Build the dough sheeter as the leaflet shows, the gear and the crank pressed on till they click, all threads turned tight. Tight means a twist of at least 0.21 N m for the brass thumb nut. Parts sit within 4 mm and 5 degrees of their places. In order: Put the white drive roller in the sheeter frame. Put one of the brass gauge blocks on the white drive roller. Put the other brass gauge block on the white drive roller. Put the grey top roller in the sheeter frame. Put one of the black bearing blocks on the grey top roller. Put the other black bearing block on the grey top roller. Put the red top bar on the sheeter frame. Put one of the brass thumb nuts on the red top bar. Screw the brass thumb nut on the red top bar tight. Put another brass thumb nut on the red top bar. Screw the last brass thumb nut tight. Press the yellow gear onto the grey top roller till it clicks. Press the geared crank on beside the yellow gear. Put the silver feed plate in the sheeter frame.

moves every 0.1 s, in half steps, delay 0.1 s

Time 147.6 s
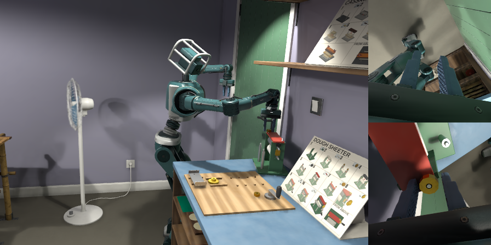C513 R631605678499600501400499499036e567565641 L588577836500600500583500444026e525533875

R500500500501384502500
R500502500501386502500
R500500500500386500500
R500500500500394500500
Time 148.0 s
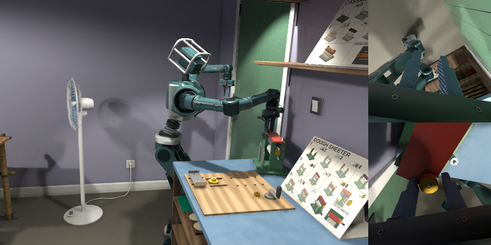C513 R631605678499600501434500425036e567566641 L588578836500600500583500444026e525532875

R500500500500432500500e496494498
hold
hold
R500498500500500500476
